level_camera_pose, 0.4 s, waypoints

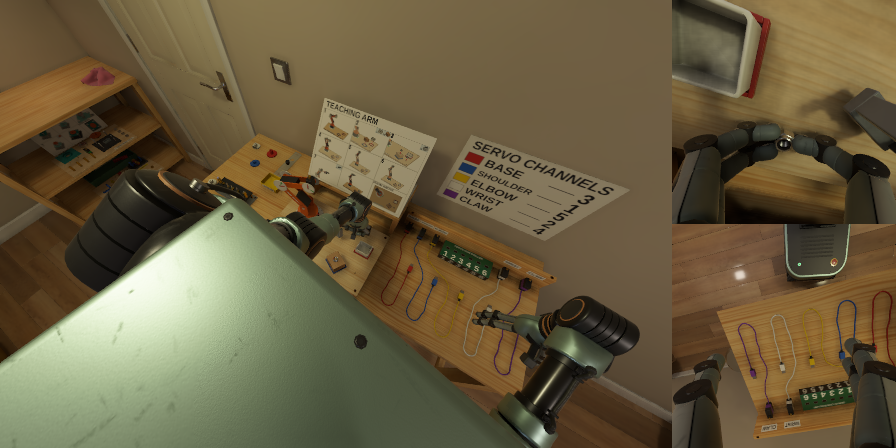R 430 658 57, 0 100 0, -75 0 66, 126, tips 0 -75 146, 12 74 147, -12 74 147. L 82 878 488, 3 99 12, -96 0 27, 12, tips 0 17 129, 12 -12 130, -12 -13 131. Base. Camera 879, 0 86 51, 100 0 0
R608664264500600500425500566126t500500500i500500500m500500500 L521719372503599512404500527012t500500500i500500500m500500500 B500500500

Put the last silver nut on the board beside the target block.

L520711370504599511407500536000t500497499i500501499m500504499
